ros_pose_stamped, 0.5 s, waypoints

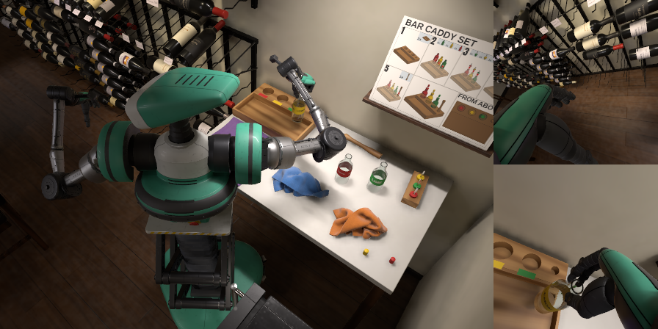R 519 -410 215, 3 -1 -100, 63 -77 3, 16, tips 16 32 124, 24 62 125, 5 64 125, -10 43 56, -22 42 51. L 384 455 203, 0 0 -100, -100 0 0, 96, tips 15 12 123, 21 -106 124, 4 -106 125, -13 -107 122, -28 -104 102. Base. Camera -679 -226 1169, 64 3 -77, 3 -100 -1
right_pose: {position: {x: 0.5193, y: -0.4096, z: 0.2147}, orientation: {x: 0.942, y: 0.336, z: 0.011, w: 0.010}}
right_gripper: {position: 0.0157}
right_thumb: {thumb_x: 0.0156, thumb_y: 0.0320, thumb_z: 0.1239}
right_index: {index_x: 0.0244, index_y: 0.0618, index_z: 0.1251}
right_middle: {middle_x: 0.0050, middle_y: 0.0636, middle_z: 0.1248}
right_ring: {ring_x: -0.0100, ring_y: 0.0432, ring_z: 0.0559}
right_little: {little_x: -0.0219, little_y: 0.0417, little_z: 0.0510}
left_pose: {position: {x: 0.3844, y: 0.4554, z: 0.2027}, orientation: {x: 0.707, y: -0.707, z: 0.000, w: 0.000}}
left_gripper: {position: 0.0960}
left_thumb: {thumb_x: 0.0150, thumb_y: 0.0120, thumb_z: 0.1231}
left_index: {index_x: 0.0211, index_y: -0.1057, index_z: 0.1242}
left_middle: {middle_x: 0.0040, middle_y: -0.1062, middle_z: 0.1253}
left_ring: {ring_x: -0.0126, ring_y: -0.1069, ring_z: 0.1215}
left_little: {little_x: -0.0282, little_y: -0.1044, little_z: 0.1022}
base: {forward: 0.0000, left: 0.0000, turn_left: 0.000}

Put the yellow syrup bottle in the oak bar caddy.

right_pose: {position: {x: 0.6831, y: -0.3464, z: 0.2029}, orientation: {x: 0.969, y: 0.246, z: 0.008, w: 0.020}}
right_gripper: {position: 0.0007}
right_thumb: {thumb_x: 0.0195, thumb_y: 0.0670, thumb_z: 0.1069}
right_index: {index_x: 0.0206, index_y: 0.0432, index_z: 0.1171}
right_middle: {middle_x: 0.0052, middle_y: 0.0455, middle_z: 0.1158}
right_ring: {ring_x: -0.0104, ring_y: 0.0428, ring_z: 0.0559}
right_little: {little_x: -0.0213, little_y: 0.0410, little_z: 0.0512}
left_pose: {position: {x: 0.3841, y: 0.4557, z: 0.2025}, orientation: {x: 0.707, y: -0.707, z: 0.000, w: 0.000}}
base: {forward: 0.0001, left: 0.0001, turn_left: 0.000}
